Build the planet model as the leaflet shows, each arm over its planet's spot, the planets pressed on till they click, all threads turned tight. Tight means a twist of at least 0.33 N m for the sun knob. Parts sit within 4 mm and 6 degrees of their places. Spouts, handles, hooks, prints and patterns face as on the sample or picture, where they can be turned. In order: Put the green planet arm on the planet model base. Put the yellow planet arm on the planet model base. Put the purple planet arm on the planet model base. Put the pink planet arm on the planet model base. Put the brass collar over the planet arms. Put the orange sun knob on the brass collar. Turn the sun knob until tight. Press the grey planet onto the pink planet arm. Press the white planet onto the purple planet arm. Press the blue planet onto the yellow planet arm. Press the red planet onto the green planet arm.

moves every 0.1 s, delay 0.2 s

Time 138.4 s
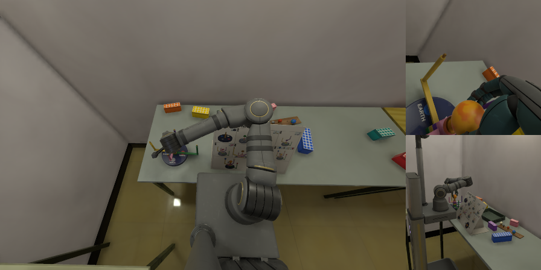C558 R456653333499600501466499594038t504513603i519563605m504565605e543589327

R501511500499523499500
R502511500499514499500
hold
hold
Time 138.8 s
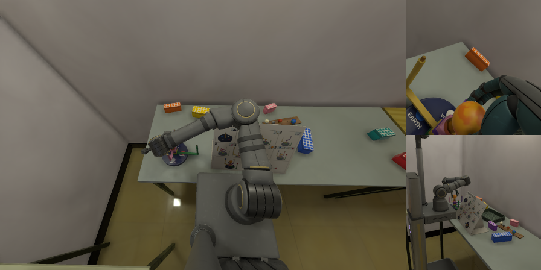C558 R456653334499600501501499600037t498514602i520561605m505566605e533591328

hold
R502509500498494500500t509516499i498491498m499493499
R502507500498487499500t500499500i500499500m500499500
R502505500498481499500i500501500m500501500
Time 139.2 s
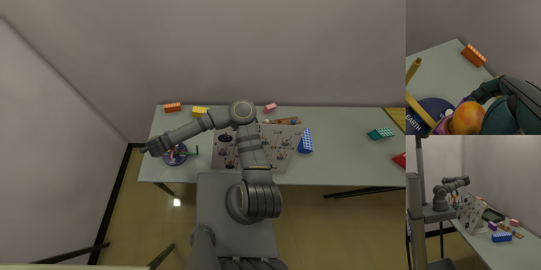C558 R456653333499600502505498600037t497514602i520561605m505566605e532591327

R501503500499479499500t500499500i500502500m500502500
R501499499499477500500t500499500i500502500m500503500e521500500
R500495499499478501500t499499499i500502500m500503500
R500493500499485501500t505492501i500509501m500508501
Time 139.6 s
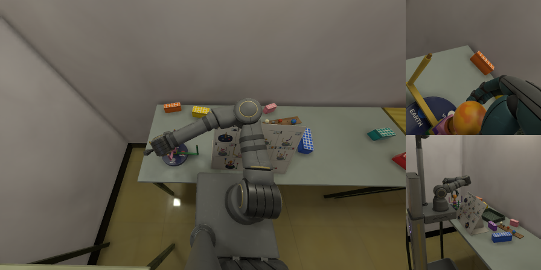C558 R456654333500600500486500599041t498511602i520563605m505567605e537589327

R501491501t511490502i499510501m499508501
R502484501500498500500t512493502i498508500m499505500
R504477502t509498501m499501499
R512467507t505501501m499499500e517490495
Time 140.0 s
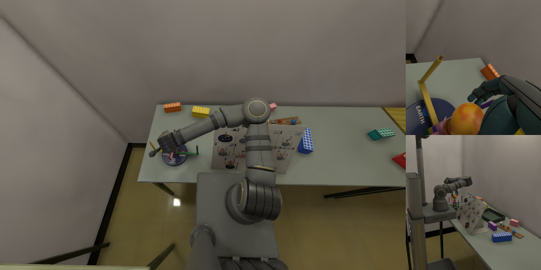C558 R456652333499600500466500594055t502505603i520571606m505574606e543589327

R520461512e527491493
R533459520500499500500t502501500e540491489
R542462526e548495486
R549468531e553501483
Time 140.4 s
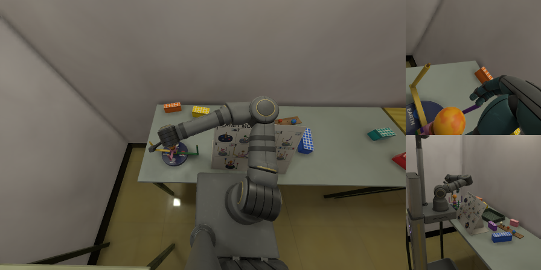C558 R459642335499600500466500594059t511503604i518574605m503575605e548586325

R553475534500499500500
R555481536
R556485537
R557489537e542515475
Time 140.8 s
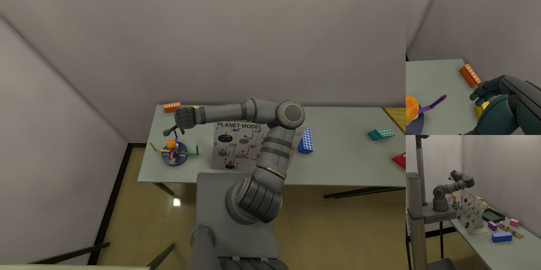C558 R475630345499600500465500594058t512504604i518574605m503575606e566585319

R558492536500499499500e537519476
R559496536
R559499535
R557502532500499500500
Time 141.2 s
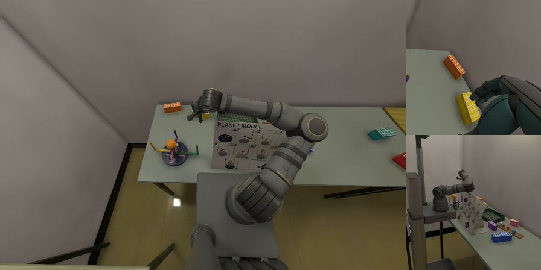C558 R496625358499600500464500593059t512504604i518574605m503575606e582590310

R552503529
R542504522e513514486
R529503515
R516502508
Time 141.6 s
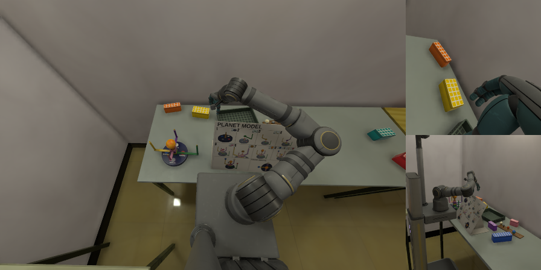C558 R516625369499600500462500593059t512504604i518574605m503575606e591596301

hold
hold
hold
hold
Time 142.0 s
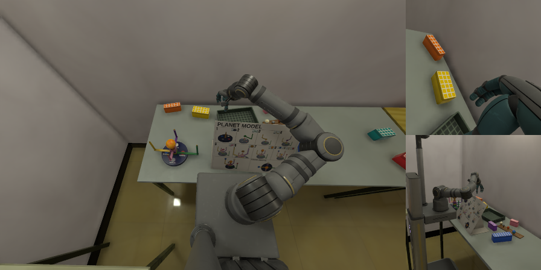C558 R524626373499600500462500593059t512504604i518574605m503575606e593598299

hold
hold
R499500500
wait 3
R501500501 B500499500
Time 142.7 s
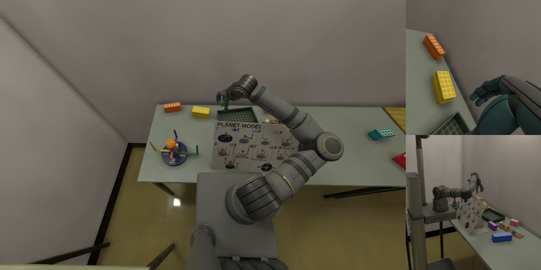C558 R523626373500600500462500593059t512504604i518574605m503575606e593598299

B500491500
B500477500
B500461500
B500450500
B500445501
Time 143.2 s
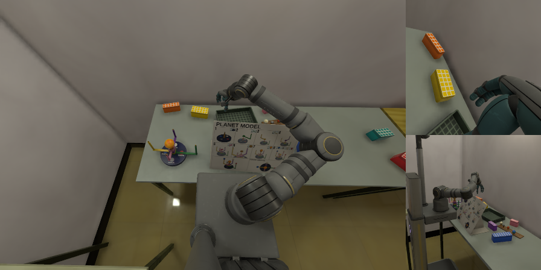C558 R524626373500600500462500593058t512504604i518574605m503575606e594598299

B500447501
R499500500 B500454500
B500468500
B500484500
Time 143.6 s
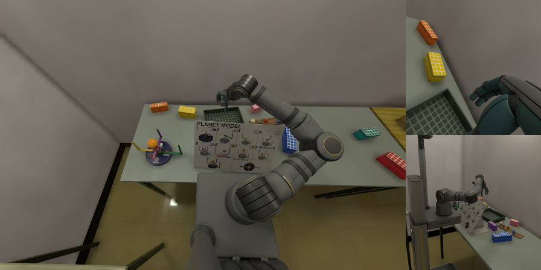C558 R523626373500600500462500593058t512504604i518574605m503575606e592598299

hold
hold
hold
hold
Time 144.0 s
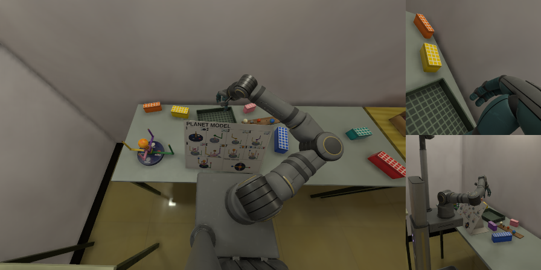C558 R523626373499600500462500593059t512504604i518574605m503575606e592598299

R507502502t500503500i500498500m500498500
R514505504t500509500i500493500m500493500
R528511508t500513500i500488500m500488500
R540516511t500504500i499498500m500499499
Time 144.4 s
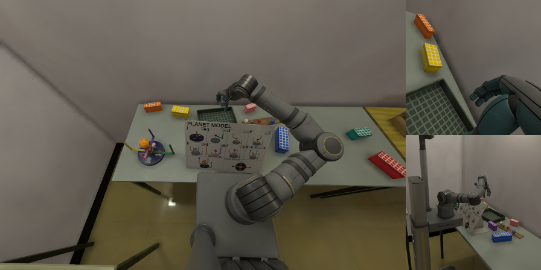C558 R524626373500600500462500593058t512504604i518574605m503574606e593598299

R551522514t501507500i499496500m500498500e513521480
R557526515t500502500i500496500m500496500e512524480
R559530515t500503500m500495500
R556531514t500499500i500499500m500499500e509512481
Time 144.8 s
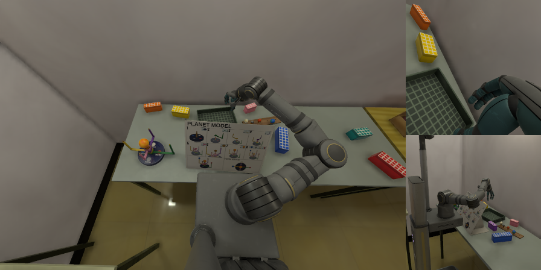C558 R536632376500600500462500593042t513513604i518567605m503568605e597603294

R544527510500501499500t500505500i500497500m500499500e505471483
R529517506500502499500t500501500i500499500m500498500e502454485
R515506502501503499500t500502500i500497500m500498500e499460491
Rt500499500i500501500
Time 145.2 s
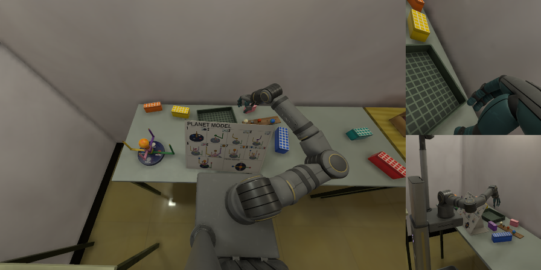C558 R555642381499600499462500593035t513516604i518563605m503564605e599606287

Ri500501500
R500500500
hold
hold
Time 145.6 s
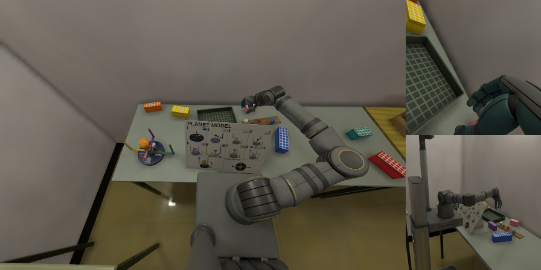C558 R560644381500600500465500594033t513517604i518562605m503562605e599596285

R500500501
R503499504502501500500
R509498510505504498500
R516496518511507496500
R522493526516509495500
R527488531521509494500
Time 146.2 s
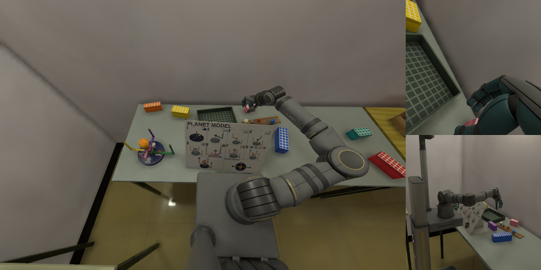C558 R561644384501600504467497594033t513517604i518562605m503562605e599596284

R528482533525508494500e500492495
R526477532529504494500e499487494
R519475527530498494500e499487493
R509477519528490494500e499488492
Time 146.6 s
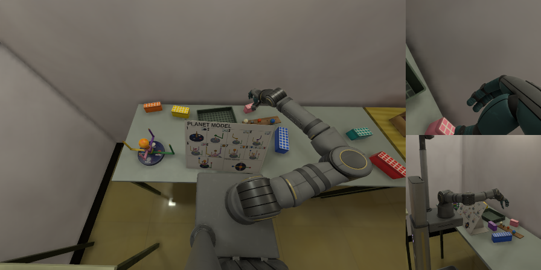C558 R571639395510595529476474594033t513516604i518562605m503562605e599594283

R498485509522483495500e499490494
R488502499512477497500e497488498
R483527488499475500500e494486505
R485551481485479503500e489484515
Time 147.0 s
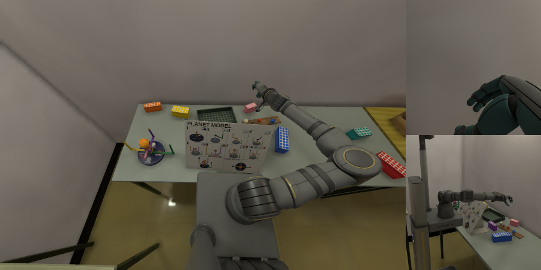C558 R574631402511580559463449577033t513516604i518562605m503562605e599589281

R493566477473487504500e485484524
R505567478467497504500e481484529
R515558480467505502500e479484530
R521545483471509500500e478485528
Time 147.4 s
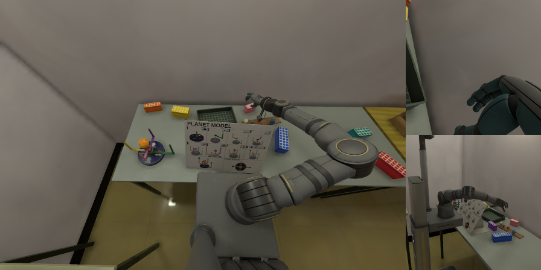C558 R569649395495590543447461575033t513516604i518562605m503562605e596585285

R524531486476511498500e480487523
R523520490481511497500e482489518
R520512493486510497500
R514506496491507498500
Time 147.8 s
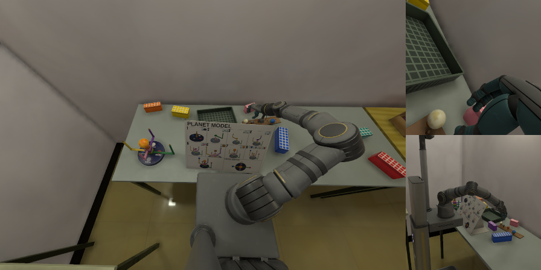C558 R576666388497599511455489589033t513516604i518562605m503562605e589580295

R507502498
R503500499498501499500
hold
hold
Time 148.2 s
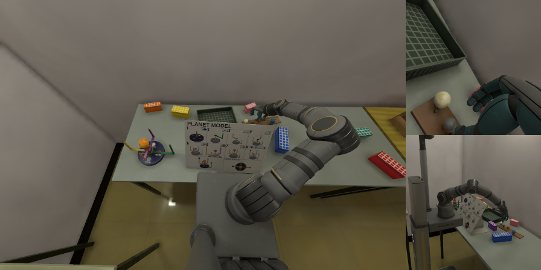C558 R581668386499600501462499593033t513516604i518562605m503562605e585578298

R499501500
R499507500
R499513500
R499519500
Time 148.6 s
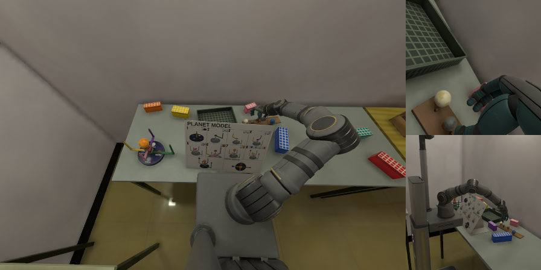C558 R581668386500600500462500593033t513516604i518562605m503562605e585577299

R499522500
R499520499
R500515500
hold
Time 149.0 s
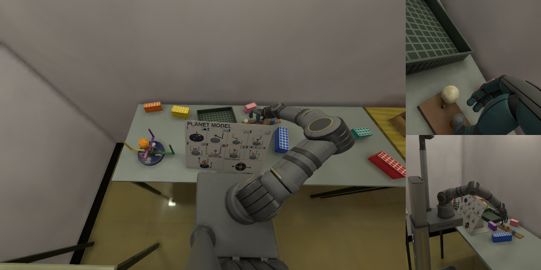C558 R581675386500600500462500593033t513516604i518562605m503562605e586581300

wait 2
R500500500
hold
Rt500502500i500497500m500497500
R501500500t500505500i500494500m500495500
R501501500m500495500
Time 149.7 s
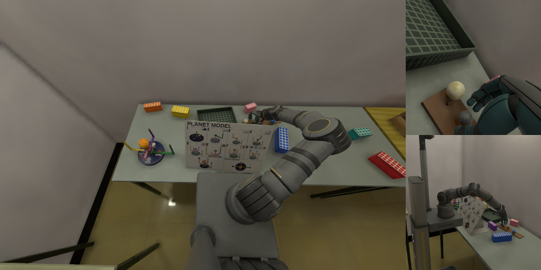C558 R581678386500600500462500593033t513516604i518562605m503562605e587584301

Rt500504500i500494500m500495500
Rt500504500i500494500m500495500
Rt500504500i500494500m500495500
Rt500504500i500494500m500495500
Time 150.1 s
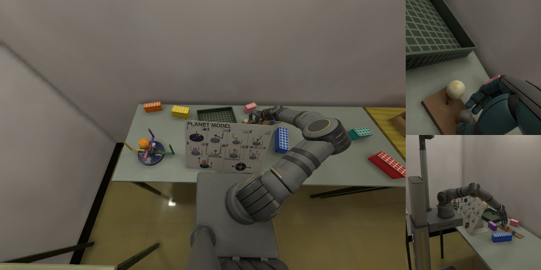C558 R581678386500600500462500593023t513521604i518556606m503557605e587584301

Rt500502500m500495500
Rt500499500i500499499m500495500
Rm500494500
Rt500506499i500495499m500499499
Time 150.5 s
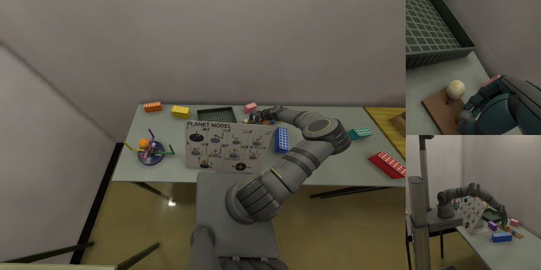C558 R581678386500600500462500593015t513523605i518551606m503551606e587584301

R500497500t501512497i499492498m500499498
R499493500m500500499
R497483500m500498499
R493473501t501511497i500492497
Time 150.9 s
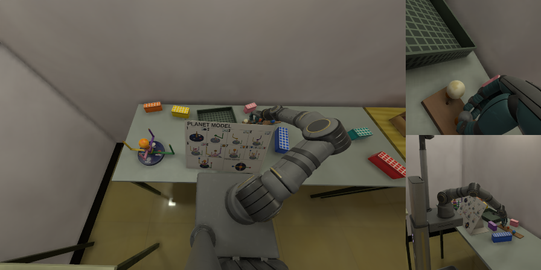C558 R581678386500600500462500593014t513523605i518549606m503549605e587584301

R484462502500498500500
R473456503500497501500
R461455504500496500500t501511497i499492497
R451458504499496500500m501497498
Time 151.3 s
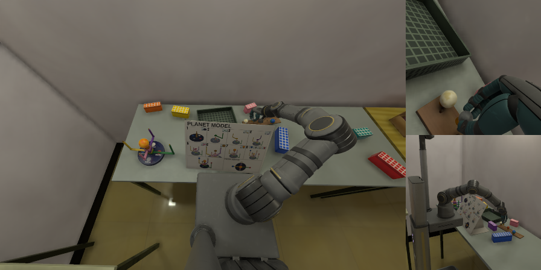C558 R579670386500600500462500592013t512524604i518549605m503550605e584578300

R444464503499496500500t502512497i499491497
R440468502500496500500t502513497
R438473500500496500500t502515496i499490497m500496499
R436476498500496501500
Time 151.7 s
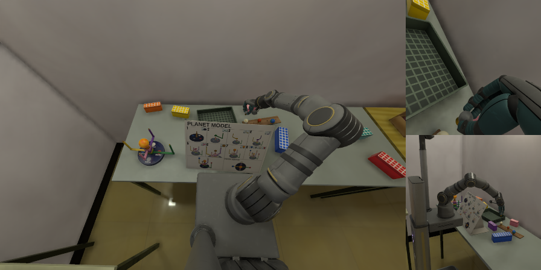C558 R563655388500600500457500590013t512524604i518549605m504550605e575566299

R435479495500495501500t502514496i499489496
R435481493500495501500
R435482491500495500500
R435484489500496500500
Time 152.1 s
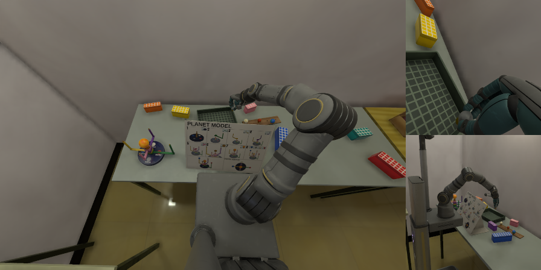C558 R540646387500600500453500588012t512525605i518549606m503549605e564559299

R435486486500496500500
R435487483500496500500
R436488480500496500500
R437490478500496501500
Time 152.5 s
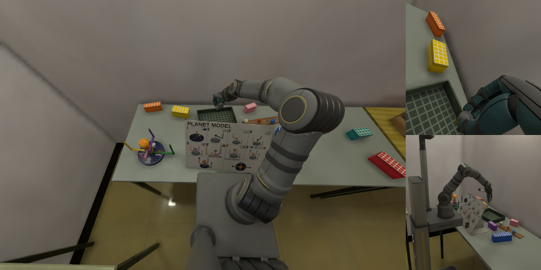C558 R517640384500600500448500585012t512524605i518549606m503549605e552553298

R438491475500496501500
R439492473500495501500
R440494470500495500500
R441495468500496500500
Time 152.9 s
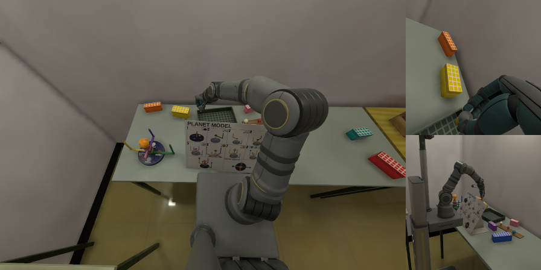C558 R494636377500600500444500583012t512524605i518549606m503549605e541550295

R442496465500496500500
R443496463500496500500
R445498461500496500500
R446499459500496500500
